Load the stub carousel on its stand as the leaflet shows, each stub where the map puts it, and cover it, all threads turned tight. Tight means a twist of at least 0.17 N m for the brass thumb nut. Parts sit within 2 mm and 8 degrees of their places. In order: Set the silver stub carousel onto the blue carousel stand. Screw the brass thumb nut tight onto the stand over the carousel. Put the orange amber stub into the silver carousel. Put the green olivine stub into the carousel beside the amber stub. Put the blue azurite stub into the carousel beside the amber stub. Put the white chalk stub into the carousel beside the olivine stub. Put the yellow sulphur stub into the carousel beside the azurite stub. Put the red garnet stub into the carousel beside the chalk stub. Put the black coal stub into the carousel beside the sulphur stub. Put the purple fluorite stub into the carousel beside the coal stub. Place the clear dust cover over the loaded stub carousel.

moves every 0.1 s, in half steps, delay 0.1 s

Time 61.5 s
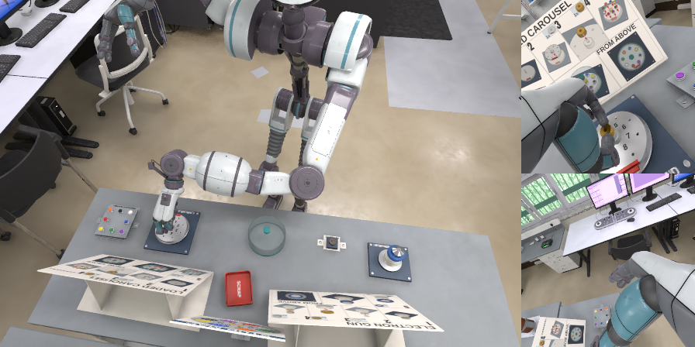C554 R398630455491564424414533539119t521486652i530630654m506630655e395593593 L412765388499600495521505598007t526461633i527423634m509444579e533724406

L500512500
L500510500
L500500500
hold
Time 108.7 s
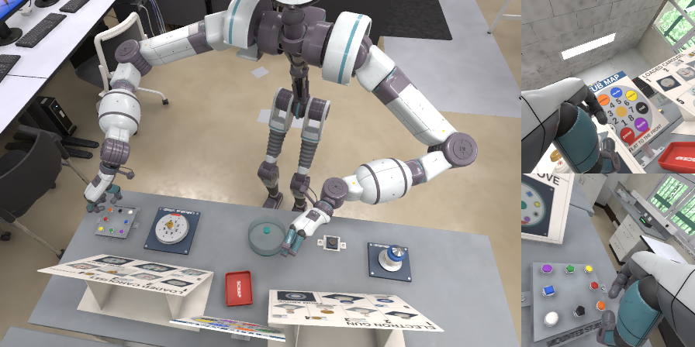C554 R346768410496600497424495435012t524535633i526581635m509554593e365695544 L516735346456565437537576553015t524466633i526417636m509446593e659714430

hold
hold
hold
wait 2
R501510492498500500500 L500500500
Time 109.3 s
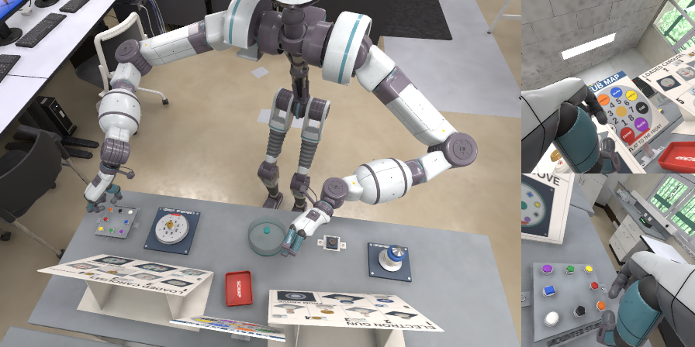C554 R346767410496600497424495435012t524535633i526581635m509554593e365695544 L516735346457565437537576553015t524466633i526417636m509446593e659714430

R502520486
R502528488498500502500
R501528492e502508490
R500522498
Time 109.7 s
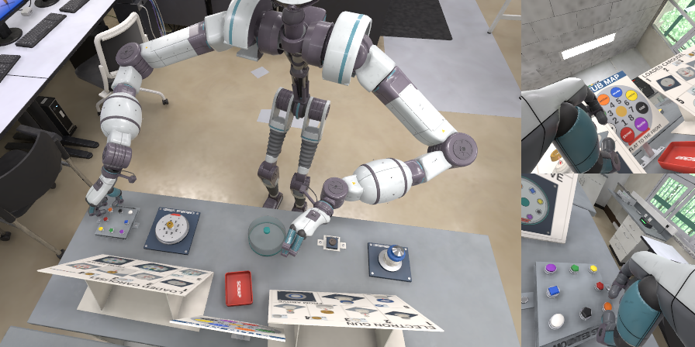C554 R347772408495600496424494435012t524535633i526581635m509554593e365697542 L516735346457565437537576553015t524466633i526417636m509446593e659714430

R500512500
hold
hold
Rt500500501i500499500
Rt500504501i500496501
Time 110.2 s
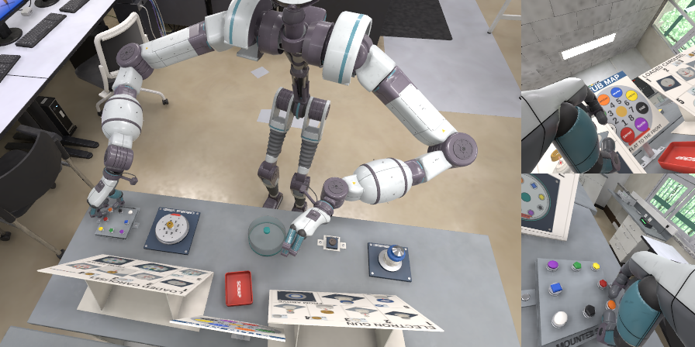C554 R347773408495600496424493435011t524536632i526581635m509554593e365697541 L516735347456565437537576553015t524466633i526417636m509446593e659714430

hold
R498506500i500495500
Ri501495500
Rt500501500i501495500
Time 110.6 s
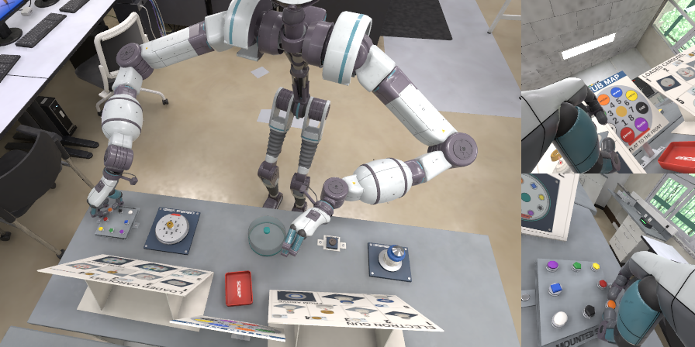C554 R347773408495600496424493435005t524540633i526576635m509554593e365697541 L516735347456565437537576553015t524466633i526417636m509446593e659714430

Rt500499500i500499499m500500499
Rt501504498i501495497m500500497
Rt501510496i501491495m500499496
Rt501511496i502489495m500499496
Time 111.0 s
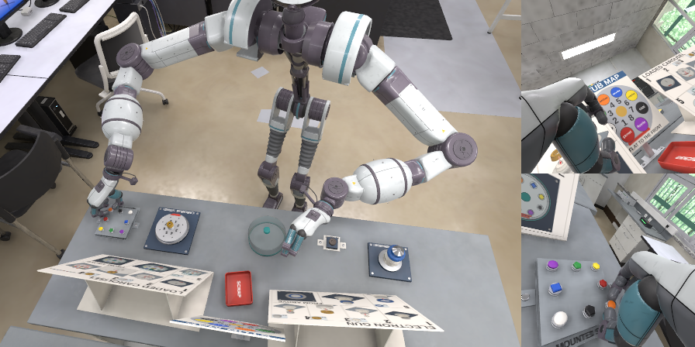C554 R347774408495600496424493435003t524540632i527574634m509555591e365698541 L516735346456565437537576553015t524466633i526417636m509446593e659714430

R500500500t501512496i502488495m500500496
R500484500m500500496
R502462498t502513495i503487494m500500496
R522438488500498500500m500500496
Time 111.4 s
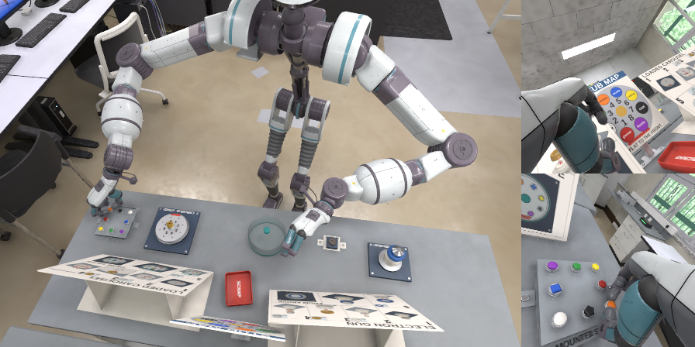C554 R347772408495600496424493435002t524541633i527573635m509554586e365697542 L516735346457565437537576553015t524466633i526417636m509446593e659714430

R550432480500496500500
R578454468502494500500m500500496e500496472
R595482457502492500500e505510457
R606502451502490498500e510522448
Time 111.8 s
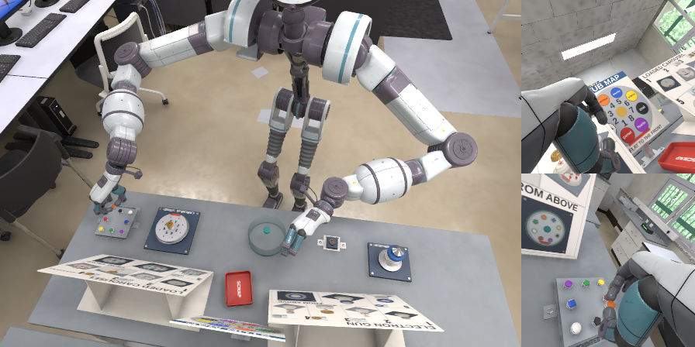C554 R359760403495600496426493433002t524541633i529573635m509554582e365695539 L516735347457564437537576553015t524466633i526417636m509446593e659714430

R606504451502490498500m500501498e512526446
R606502453500490500500e515526441
R606498455500490500500e517526439
R608498455502490498500e520524436
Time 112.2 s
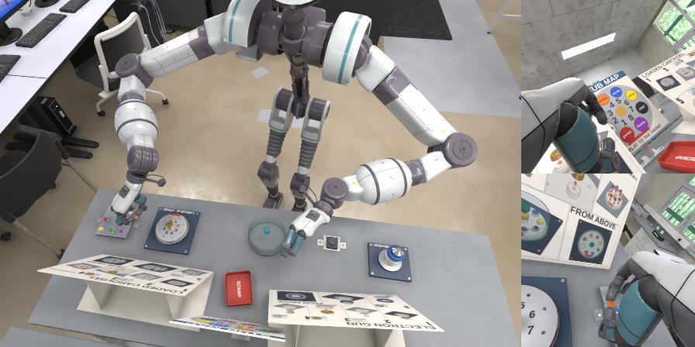C554 R381761393495600496431494428002t524541633i529573635m509555579e367700528 L516735346457565437537576553015t524466633i526417636m509446593e659714430

R608502455502490498500e524526434
R606500451500490500500e526524431
R600504456500490500500e528524433
R582514465500492500500e526524447
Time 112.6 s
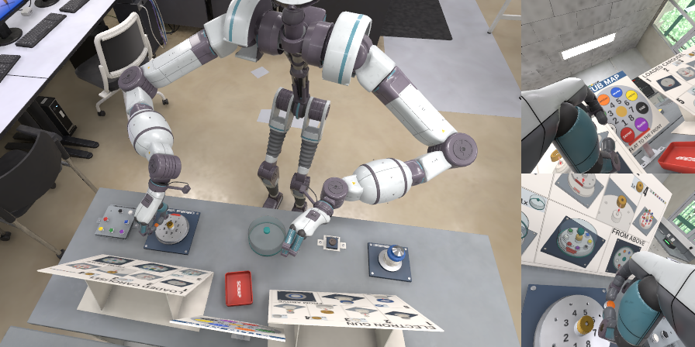C554 R406761383496600496437495422002t524541633i529573635m509555579e374707510 L516736346457565437537576553015t524466633i526417636m509446593e659714430

R555522475500494500500
R529522489
hold
hold
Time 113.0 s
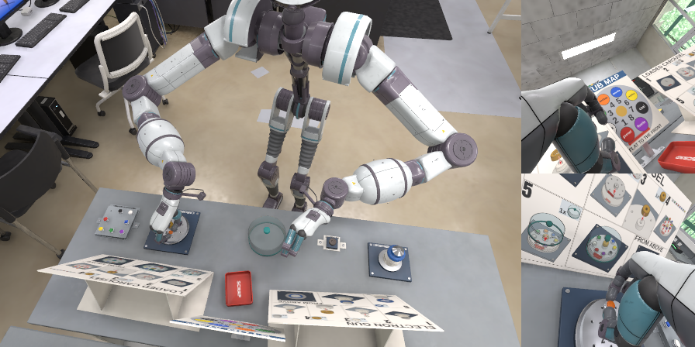C554 R414764379496600496439495421002t524541633i529573635m509555579e377710505 L516735346457565437537576553015t524466633i526417636m509446593e659714430

R498500500
hold
R499504496
R501506492
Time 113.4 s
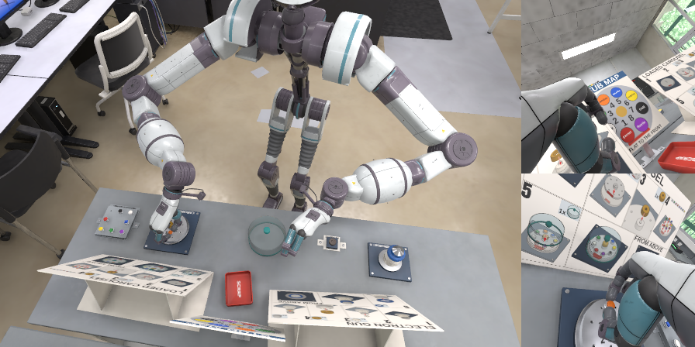C554 R414764379496600496439495421002t524541633i529573635m509555579e377710506 L516735346456565437537576553015t524466633i526417636m509446593e659714430

R501508492
R499508494t503513494m500501499
R500510498
R500512500
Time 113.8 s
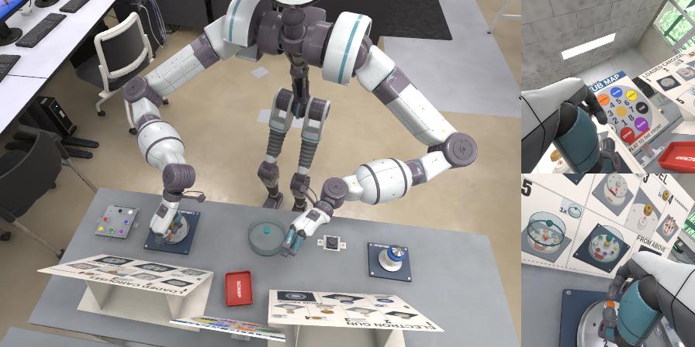C554 R413766378496600496439495421003t525541633i529573635m509556579e377710504 L516735346457565437537576553015t524466633i526417636m509446593e659714430

R500512500
R500512500
R500512500
R502516500
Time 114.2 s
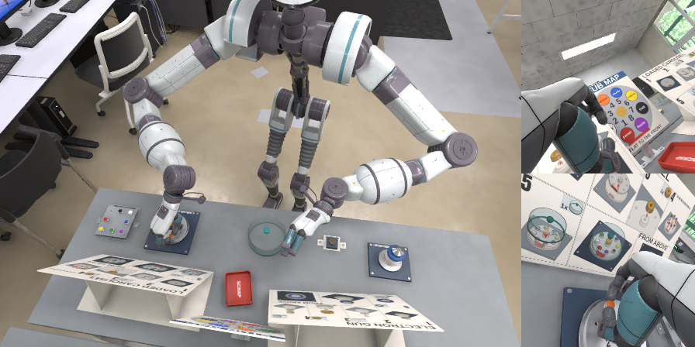C554 R413768378496600496439495421003t525541633i529573635m509556578e378711505 L516735346456565437537576553015t524466633i526417636m509446593e659714430

R502514500
R500500500
hold
hold
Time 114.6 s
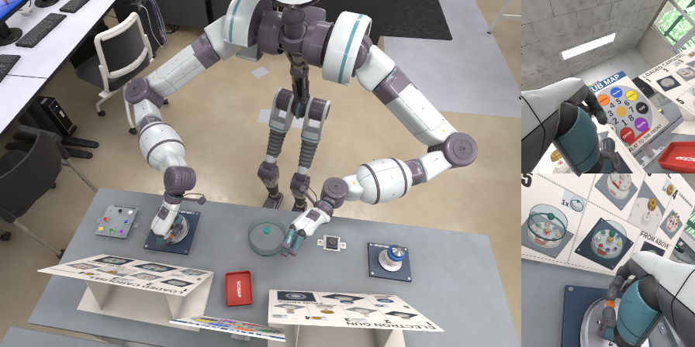C554 R413769378496600496439495421003t525541633i529573635m509556578e378712505 L516735347457565437537576553015t524466633i526417636m509446593e659714430

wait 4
R502502500
hold
hold
R502502500500498500500t502509496i500491496
Rt501503499i500497499
R502502500500496500500t500499500i501500500
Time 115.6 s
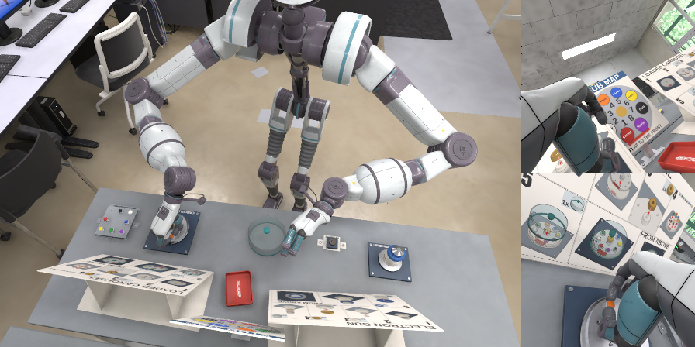C554 R413769378496600496440495420003t525541633i528573635m509556578e378712505 L516735346456565437537576553015t524466633i526417636m509446593e659714430

Ri501501500
R500502500500496500500t500499500i500501500
R500498500t500498500i499501500
R498482500t500496500i499504500
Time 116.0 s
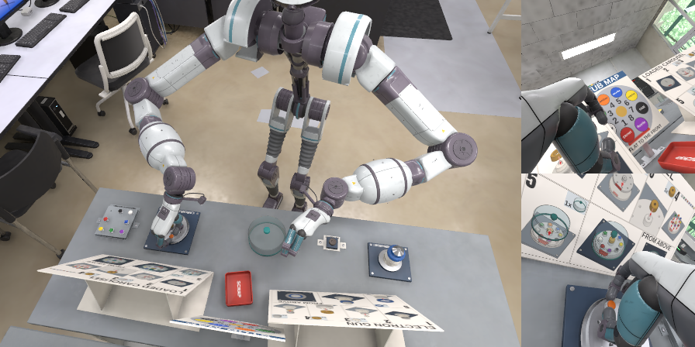C554 R414769378497600496442495419005t525540633i529574635m509556578e378712505 L516735346457565437537576553015t524466633i526417636m509446593e659714430

R492462501t500493500i499508499m500499505 L500500500
R464452504500496500500t500496500i499506499m500499507
R433458508500490500500i498503500m500500507
R405474513500486498500t499501500m500500508e468458552
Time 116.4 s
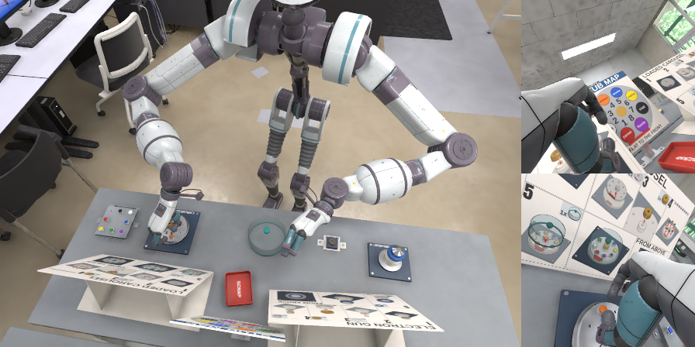C554 R411763378496600496443494418013t525534633i528581635m509555582e376709507 L516735346456565437537576553015t524466633i526417636m509446593e659714430

R391490515500486498500m500500507e468460556
R385500516500486500500m500499506e472468555
R387504516500486500500e478474552
R387498516498484500500e481472547
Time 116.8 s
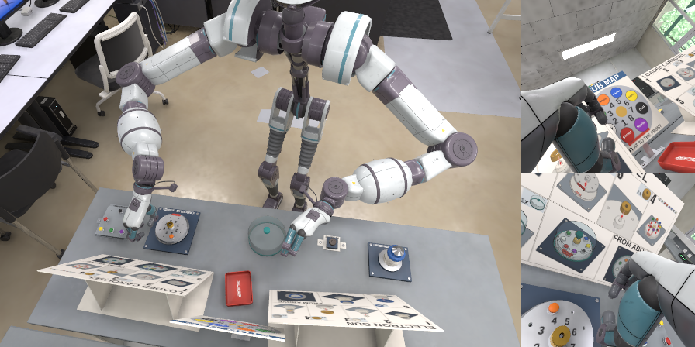C554 R390760381497600496451495413012t524535633i526582635m509555591e370702517 L516736347456565437537576553015t524466633i526417636m509446593e659714430

R387498516498484500500e484474543
R387504518498486498500e487478534
R393508515498488498500
R419524513498490500500
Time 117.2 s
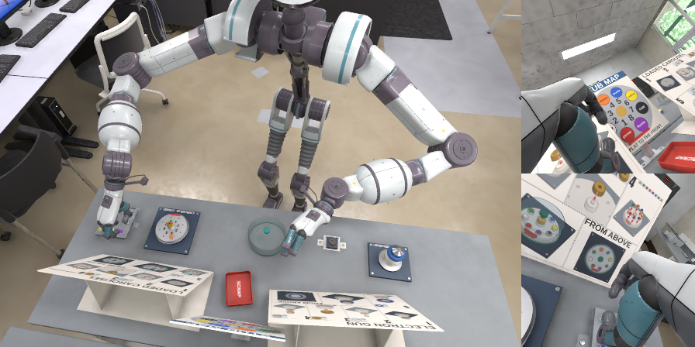C554 R366760384498600495462494408012t524535633i526582635m509554593e366696525 L516735347456565437537576553015t524466633i526417636m509446593e659714430

R455542507500494500500
R482534503500498500500
hold
hold
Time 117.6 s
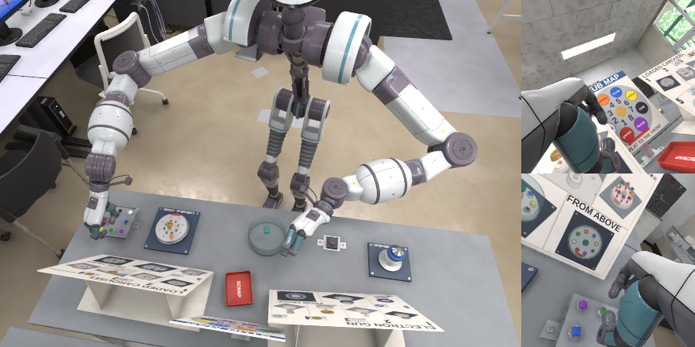C554 R354766385498600494466494406012t524535633i526582635m509554593e366697527 L516736346457565437537576553015t524466633i526417636m509446593e659714430

hold
R498516502
R498530500
R498536500
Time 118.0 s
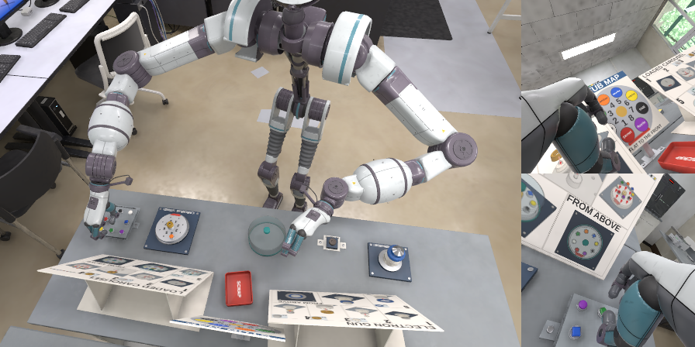C554 R354767385498600494466493406012t524535633i526582635m509554593e366697527 L516735347456564437537576553015t524466633i526417636m509446593e659714430

R500532500
R500524502
R500514502
Rt500500501
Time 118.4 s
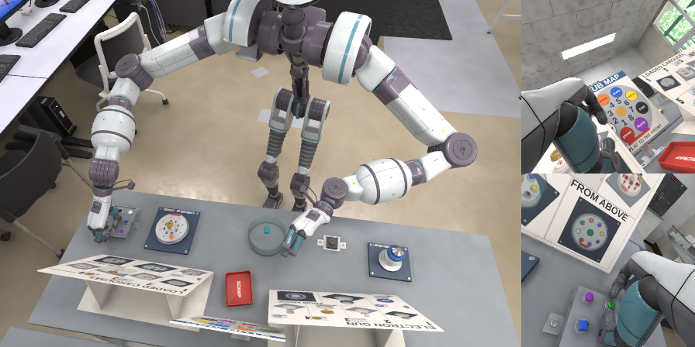C554 R354773385498600494466494406012t524535632i526581635m509554593e367700527 L516735346457565437537576553015t524466633i526417636m509446593e659714430

hold
Rt500500501i500498500
Rt500503501i500495500
hold
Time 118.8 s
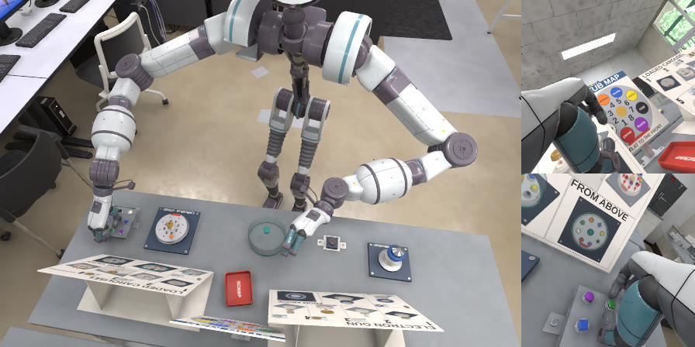C554 R354773385498600494466494406011t524536632i526580635m509554593e368700527 L516735347456565437537576553015t524466633i526417636m509446593e659714430

Rt500503501i500495500
Ri500495500
Rt500502500
Rt500502500i500501500
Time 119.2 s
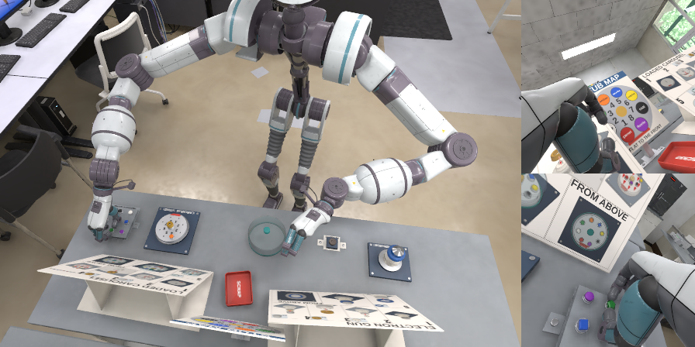C554 R354773385498600494466494406005t524539633i527575635m509554593e367700527 L516735347456565437537576553015t524466633i526417636m509446593e659714430

Rt500499500i500499500
Rt501503499i501495498m500500498
Rt501508497i502490496m500499496
R500504500t502512495i503487494
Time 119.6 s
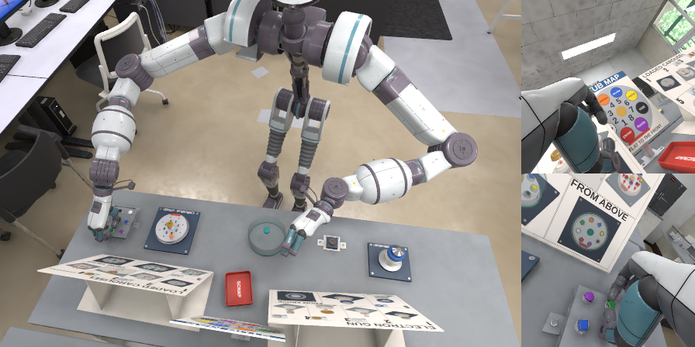C554 R354773385498600494466494406003t524540632i527573635m509554591e367700526 L516735346456565437537576553015t524466633i526417636m509446593e659714430

R500486500i502488494m500500496
R504464499500498500500t502512495i502487494m500500496
R518436499500496500500m500500496e489470506
R538424498500492500500m500500496e489466506
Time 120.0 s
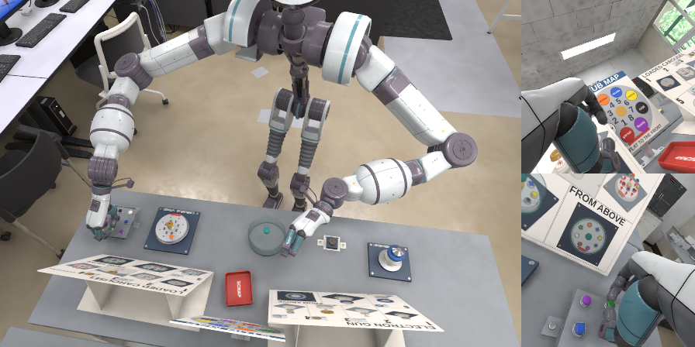C554 R354769385498600494467494406002t524541632i527573635m509554586e367699527 L516735346456565437537576553015t524466633i526417636m509446593e659714430

R570446495500486500500m500500496e494480503
R594476493502480500500
R606500494502478500500m500501497
R608500491502478500500
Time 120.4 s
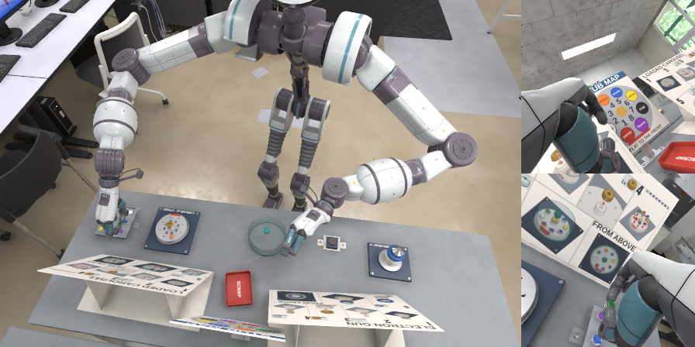C554 R370759385498600494477494403002t524541632i528573635m509554582e366695528 L516735347456565437537576553015t524466633i526417636m509446593e659714430

R610500493502476498500
R610500493502476498500m500501498e505506479
R608502493502478498500e506504475
R608500493500478498500e508508472
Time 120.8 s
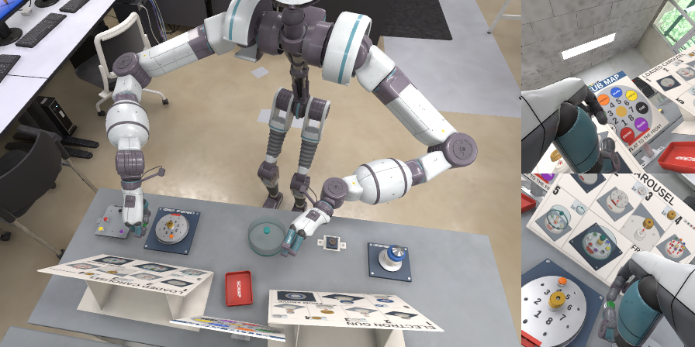C554 R396759383499600494496494400003t524541632i528573635m509555579e367697523 L516735346457565437537576553015t524466633i526417636m509446593e659714430

R608500493500476498500e510512470
R602504494502478500500e511514466
R580512494502484500500
R556524495502488498500
